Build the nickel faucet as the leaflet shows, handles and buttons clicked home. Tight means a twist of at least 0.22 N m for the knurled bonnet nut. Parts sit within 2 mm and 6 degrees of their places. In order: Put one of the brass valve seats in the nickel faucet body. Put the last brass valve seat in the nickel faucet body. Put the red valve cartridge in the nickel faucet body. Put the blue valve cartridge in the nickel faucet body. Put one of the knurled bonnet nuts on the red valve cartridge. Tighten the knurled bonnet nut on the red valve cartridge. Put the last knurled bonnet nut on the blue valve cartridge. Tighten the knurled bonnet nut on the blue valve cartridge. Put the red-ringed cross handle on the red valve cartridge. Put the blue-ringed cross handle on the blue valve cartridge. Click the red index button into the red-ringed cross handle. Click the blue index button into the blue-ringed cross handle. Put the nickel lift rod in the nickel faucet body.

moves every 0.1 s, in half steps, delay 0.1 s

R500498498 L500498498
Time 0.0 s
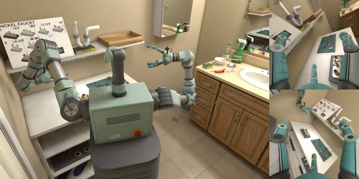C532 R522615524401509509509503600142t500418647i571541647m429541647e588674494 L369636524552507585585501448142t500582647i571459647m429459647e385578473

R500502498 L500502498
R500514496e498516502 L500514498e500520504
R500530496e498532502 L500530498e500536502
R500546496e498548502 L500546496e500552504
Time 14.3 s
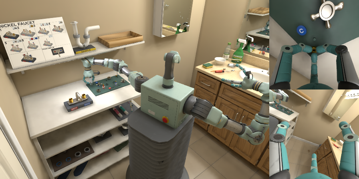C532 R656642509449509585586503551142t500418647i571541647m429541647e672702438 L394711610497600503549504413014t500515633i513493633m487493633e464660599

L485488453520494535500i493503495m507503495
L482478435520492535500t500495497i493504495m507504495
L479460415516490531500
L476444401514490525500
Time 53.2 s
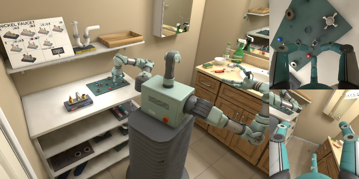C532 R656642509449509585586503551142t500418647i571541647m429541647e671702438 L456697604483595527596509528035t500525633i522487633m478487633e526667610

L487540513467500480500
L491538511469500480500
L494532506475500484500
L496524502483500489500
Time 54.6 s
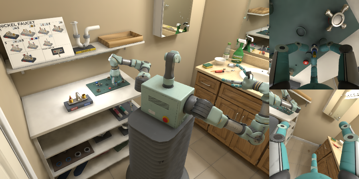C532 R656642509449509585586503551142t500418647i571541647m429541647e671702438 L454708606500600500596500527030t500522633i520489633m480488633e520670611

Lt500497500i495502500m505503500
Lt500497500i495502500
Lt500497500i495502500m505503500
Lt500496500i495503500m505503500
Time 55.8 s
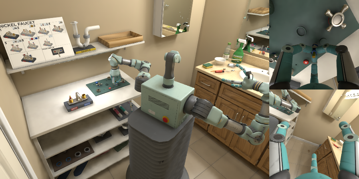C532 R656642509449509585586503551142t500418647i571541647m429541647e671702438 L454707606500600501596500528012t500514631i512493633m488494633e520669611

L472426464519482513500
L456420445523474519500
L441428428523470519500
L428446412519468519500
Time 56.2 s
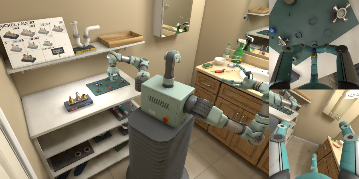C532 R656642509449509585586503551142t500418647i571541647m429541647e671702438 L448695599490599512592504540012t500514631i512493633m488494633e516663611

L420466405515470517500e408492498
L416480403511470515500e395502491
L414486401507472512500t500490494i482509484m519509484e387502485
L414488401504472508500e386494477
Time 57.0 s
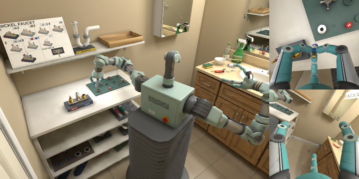C532 R656642509449509585586503551142t500418647i571541647m429541647e671702438 L417687564474596514569509571012t500514631i512493633m488494633e476658605

L418482409491470481500
L429478422490472475500
L442476438492474472500
L459482454492478472500
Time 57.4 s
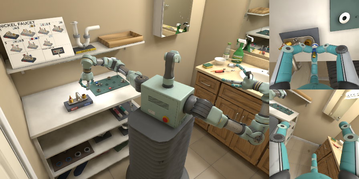C532 R656642509449509585586503551142t500418647i571541647m429541647e671702438 L404684549483598506558505582012t500514631i512493633m488494633e456654594

L472494468495482476500t500491495i481509484m520508483
L481504477495488482500
L489510487497492490500
L494510492
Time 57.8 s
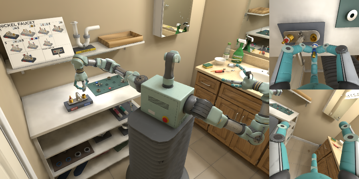C532 R656642509449509585586503551142t500418647i571541647m429541647e671702438 L398683542500600500547500588012t500514631i512493633m488494633e446652585

L498508496
L498504498
L500502498
hold
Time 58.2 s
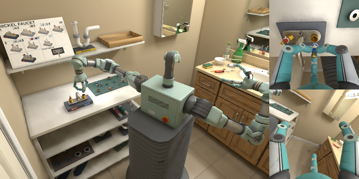C532 R656642509449509585586503551142t500418647i571541647m429541647e671702438 L398685542500600500546500589012t500514631i512493633m488494633e445653584

L500500498
hold
Lt500491496i480509483m520508482
hold
hold
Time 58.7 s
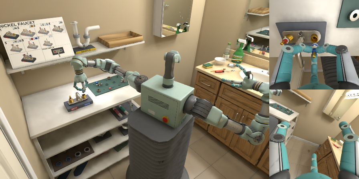C532 R656642509449509585586503551142t500418647i571541647m429541647e671702438 L398685542500600500546500589012t500514631i512493633m488494633e445653585

hold
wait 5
L502498496
hold
Lt500492496i480509482m521508481
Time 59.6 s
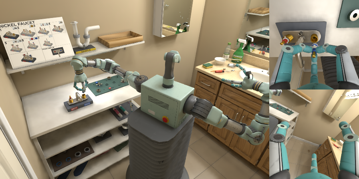C532 R656642509449509585586503551142t500418647i571541647m429541647e671702438 L398685542500600500546500589012t500514632i512493633m488493633e445653585

hold
hold
L496506504496502502500
L493514508492504504500
L493522510490504507500
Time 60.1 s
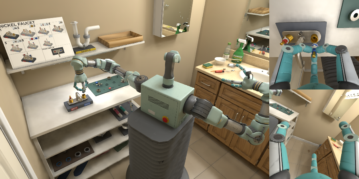C532 R656642509449509585586503551142t500418647i571541647m429541647e671702438 L398686542499600499547501588012t500514632i512493633m488493633e446653585

L493526508492504506500
L496524504494502504500
L498520500t500493497i479509481
L500518498
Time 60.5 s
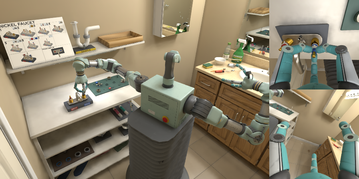C532 R656642509449509585586503551142t500418647i571541647m429541647e671702438 L397691544496600494548507587012t500514632i512493633m488493633e449654589

L500520498
L500522498
L500522496i482508484m518507484e504514506
L500514496e502510502
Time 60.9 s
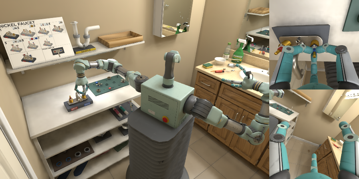C532 R656642509449509585586503551142t500418647i571541647m429541647e671702438 L397695544496600494548507587009t500514632i510494631m490494631e450655590

hold
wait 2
Lt500495498i486506489m514506489
Lt500498499i495502496m505502496
Lt500501500i501500500m499500500
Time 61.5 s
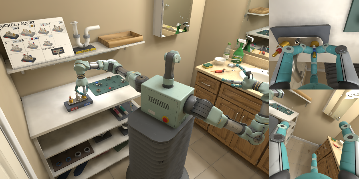C532 R656642509449509585586503551142t500418647i571541647m429541647e671702438 L397696544496600494548507587009t500513632i510493631m490494631e451656590

Lt500502500i502499500m498499500
Lt500504500i502498500m497498500
Lt500505501i503498500m497498500
Lt500512502i509495500m491495500
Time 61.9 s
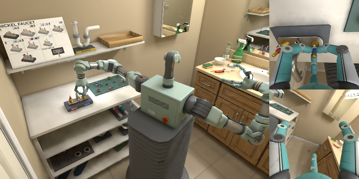C532 R656642509449509585586503551142t500418647i571541647m429541647e671702438 L396697544496600494548507587012t500515631i512493632m489493632e450656590

Lt500513503m492496501
Lt500506501i506497501
Lt500500499m497498501
Lt500497499m498499500
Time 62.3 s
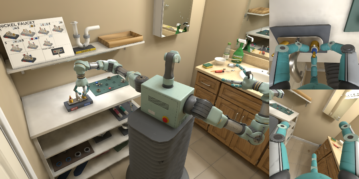C532 R656642509449509585586503551142t500418647i571541647m429541647e671702438 L397697544496600494548507587033t500527634i520488632m481489632e450656590

hold
L500494498
L500478498
L500456502502500502500
L509440515507500512500
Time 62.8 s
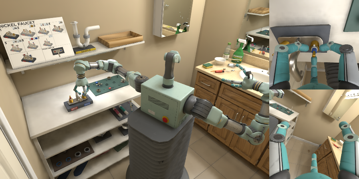C532 R656642509449509585586503551142t500418647i571541647m429541647e671702438 L396696544496600494548508587034t500525633i521488633m478487632e450656590

L522434537513502521500
L538446564518502529500
L547466585522502531500
L552488601524502527500e602496562
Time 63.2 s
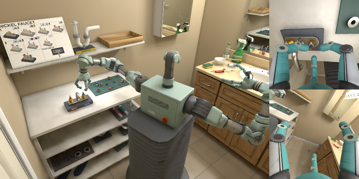C532 R656642509449509585586503551142t500418647i571541647m429541647e671702438 L400685550485599500548507587034t500525633i521488633m478487632e456653594

L555506607523502519500e608502557
L555516611521502511500e609512551
L555522611518502507500
L555524611518502505500
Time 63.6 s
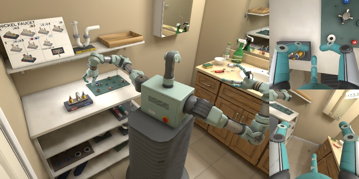C532 R656642509449509585586503551142t500418647i571541647m429541647e671702438 L409685570471595514548502588034t500525633i521488633m478487632e475653605

L557524611518502503500
L555522611516502501500
L555522613514502499500e603516516
L553524613512502497500e597520510
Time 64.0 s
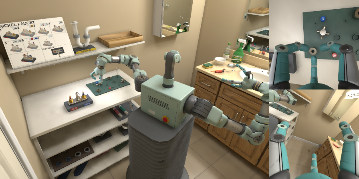C532 R656642509449509585586503551142t500418647i571541647m429541647e671702438 L419689592469592525549493587034t500525633i521488633m478487632e495655610

L553524613512502495500e586518505
L553522613510504495500e580516501
L553520613508502498500e576518497
L549526609506502498500e570526496
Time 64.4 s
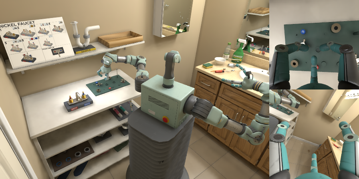C532 R656642509449509585586503551142t500418647i571541647m429541647e671702438 L429694613471590532550486585034t500525633i521488633m478487632e511658612

L542532602e556532494
L525536575502500500500
L507536546502500502500
L497526520
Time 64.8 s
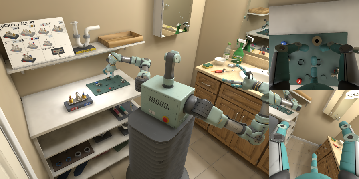C532 R656642509449509585586503551142t500418647i571541647m429541647e671702438 L437699631472590534551484585034t500525633i521488633m478487632e521663611

L496512506
L498502502
hold
hold
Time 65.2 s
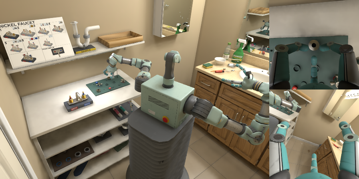C532 R656642509449509585586503551142t500418647i571541647m429541647e671702438 L437704635471589534551484585034t500525633i521488633m478487632e522666611

L498498498
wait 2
L498504500496500496500t500507500i506497500m494497500
L494512502490500493500
L490522505483500485500
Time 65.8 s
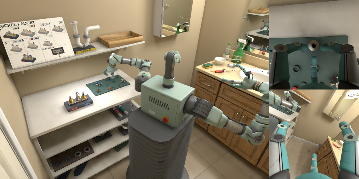C532 R656642509449509585586503551142t500418647i571541647m429541647e671702438 L437704636472590534551484585037t500527633i522487633m477487632e521666611

L488528507477500479500
L491526509472500476500
L491520509470500474500
L492512506470500476500
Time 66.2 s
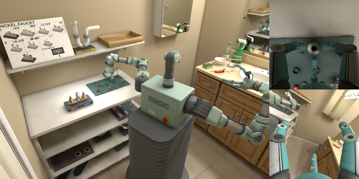C532 R656642509449509585586503551142t500418647i571541647m429541647e671702438 L436710637485597519549491587047t500532633i527485633m473484632e513663612

L494508502473500478500
L496508500479500483500
L498508500485500489500
L500506500
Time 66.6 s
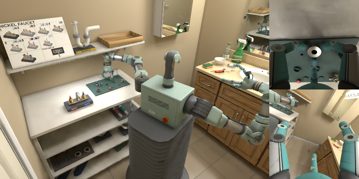C532 R656642509449509585586503551142t500418647i571541647m429541647e671702438 L435712637498600502548499588047t500532633i527485633m472484632e502658611

L500502500498500496500
hold
hold
hold
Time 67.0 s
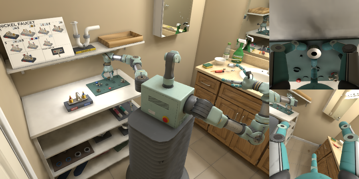C532 R656642509449509585586503551142t500418647i571541647m429541647e671702438 L435713638500600500548500588047t500532633i527485633m472484632e499658611

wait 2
Lt500496500i495502500m504502500
hold
Li496503500m504502500
Lt500494500i496503500m504502500
Li496503500m504502500
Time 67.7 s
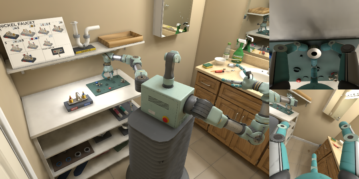C532 R656642509449509585586503551142t500418647i571541647m429541647e671702438 L435713638500600500548500588039t500528633i523487633m476486632e499658611

Lt500496500i495502500m504502500
Lt500499499i496502498m503502498
Lt500494496i490506493m510506494
Lt500489493i484509488m516509489
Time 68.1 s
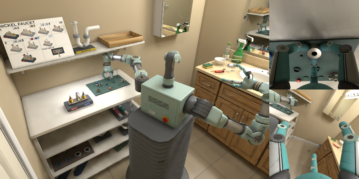C532 R656642509449509585586503551142t500418647i571541647m429541647e671702438 L435713637500600500548500588033t500525633i520488633m478487633e499658611

Lt500488493i483510488m517510489
L498494494502500502500i483509489
L497486490506498504500
L493482484513496509500
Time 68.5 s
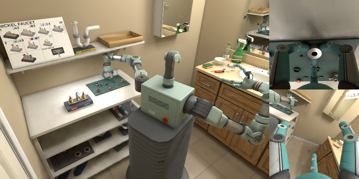C532 R656642509449509585586503551142t500418647i571541647m429541647e671702438 L435713637500600500548500588031t500524632i520490632m480488631e500658611

L489482477521492515500
Re500498502 L482484463527490520500e546530503
L477482451532488524500
L468472434530486524500
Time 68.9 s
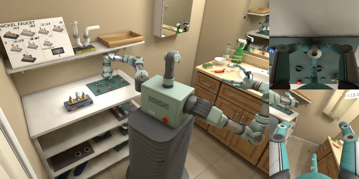C532 R656642509449509585586503551142t500418647i571541647m429541647e671702438 L433711634491599512545493589031t500524632i520490632m480488631e505659612

L459462416523486523500
L452452401517486517500
L447448395509486513500e466484500
L447446395504486508500e448482497
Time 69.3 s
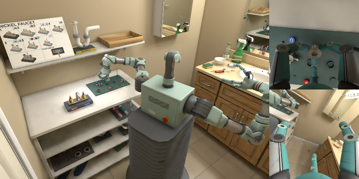C532 R656642509449509585586503551142t500418647i571541647m429541647e671702438 L425705621476593526539485591031t500524632i520490632m480488631e508662612

L449446397500488506500
L449446397498488504500
L449450395496488502500
L449450395494488502500
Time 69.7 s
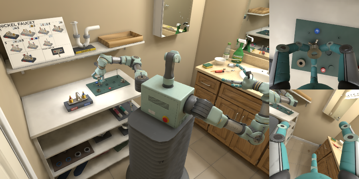C532 R656642509449509585586503551142t500418647i571541647m429541647e671702438 L416695602469592526532485593031t500524632i520490632m480488631e497657611

L447452393494488500500e414478477
L445454393494486498500e410478472
L445458393494486496500e406484466
L445462393494486496500
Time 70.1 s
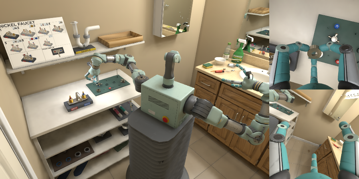C532 R656642509449509585586503551142t500418647i571541647m429541647e671702438 L406686582467592520525488596031t500524632i520490632m480488631e481652607

L443464391492488495500i482508489m515510490
L443468391492488493500
L441470391491486491500
L441474389491486487500
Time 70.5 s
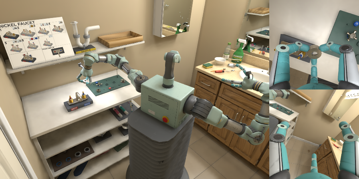C532 R656642509449509585586503551142t500418647i571541647m429541647e671702438 L396680562469594513516492598031t500524632i520489632m480488631e463649598

L439480390491484483500e388520407
L450490405493486482500e400540410
L466500436495490486500
L482502463495494490500
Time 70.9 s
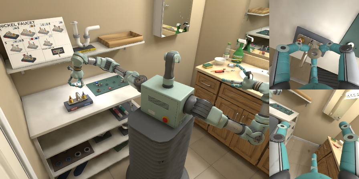C532 R656642509449509585586503551142t500418647i571541647m429541647e671702438 L386677543478598505506496600031t500524632i520489632m480488632e443652582

L489506477497496490500
L491506479497496490500
L488506475499496490500
L486504473499496492500
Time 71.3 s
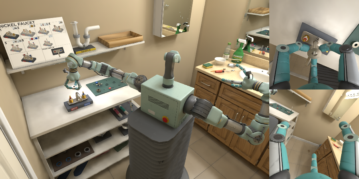C532 R656642509449509585586504551142t500418647i571541647m429541647e671702438 L383678537485599502503498600031t500524632i520489632m480488632e436657574

L486502473499496492500
L484510471499494488500
Re500500502 L484518471499492484500e482488469
L484524473499494484500e486488473
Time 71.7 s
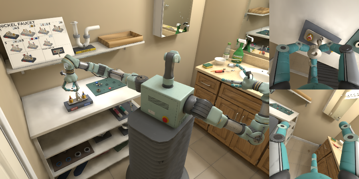C532 R656642509449509585586503551142t500418647i571541647m429541647e671702438 L381680533491600501500499600031t500524632i520489632m480488632e433657569

L489522479497496490500
L493520486500498494500t500488493i483508489m515511490
L496516492
L498510494500498498500
